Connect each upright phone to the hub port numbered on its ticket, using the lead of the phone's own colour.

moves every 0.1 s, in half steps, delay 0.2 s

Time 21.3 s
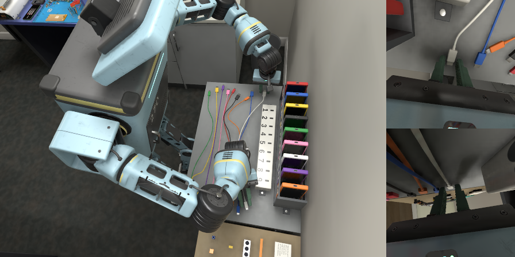C561 R508759296510564423599501513019e483678279 L542761426500600501403500524023e500680484

R500504500 L500504500
R500504500 L500504500
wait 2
R500504500
R500506500
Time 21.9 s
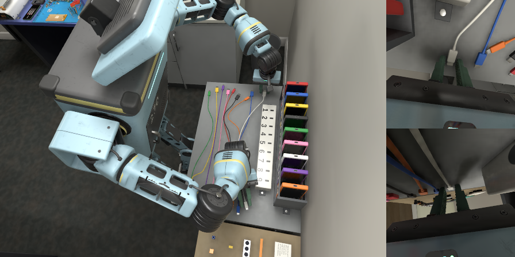C561 R508760296510564423599500513019e482679279 L542761426500600501403500524023e500680484

hold
hold
R500504500
R500504500502500500481 L500504500500500500477
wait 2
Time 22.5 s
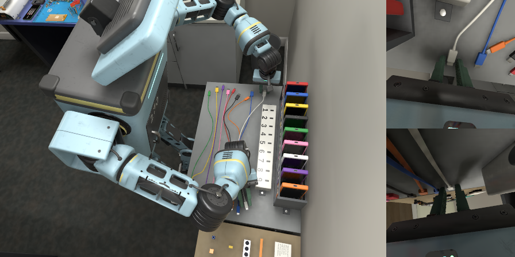C561 R508760296510563423599501513019e483679280 L542761426500600501403500524023e500680484

hold
hold
hold
R496460509510500500500 L495474497496500501500
R487418519520502500500e497440456 L488446492492500502500
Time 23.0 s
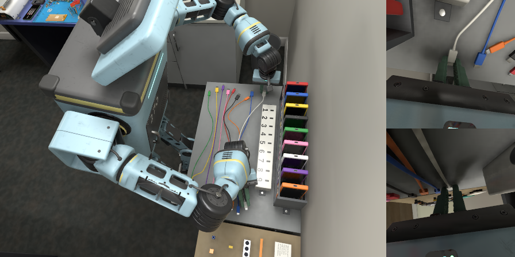C561 R508760296510563423599501513011e482679280 L542761426500600501403500524014e500680484

R484394524526506499500e499410455 L485428489490500502500
R483400526526506499500e494416460 L479432488491500504500
R496412529531506500500e484436460 L480434484486500503500
R506430529535506501500e478456460 L481440475482498504500
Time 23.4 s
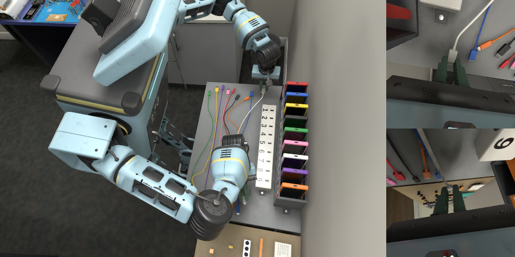C561 R506746299509572432599498511011e482668273 L540752425499600497403500524014e499677488

R514448530537506501500e478470464 L476456464481498506500
R518458531536508499500e477478468 L474470454479500506500
R521460533536508499500 L478486449476500505500
R523458532538506498500 L479496447475500505500
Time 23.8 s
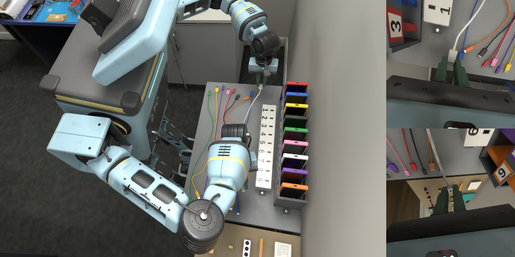C561 R507730306507587451600496506011e478657264 L535739419497599485403500523014e497673492

R521462533538504498500 L477508446477500507500
R521458533536506499500 L479504445476498505500e501512496
R521458533536506499500e482506479 L479506445476498505500
R521458533536506499500 L479506447475500505500
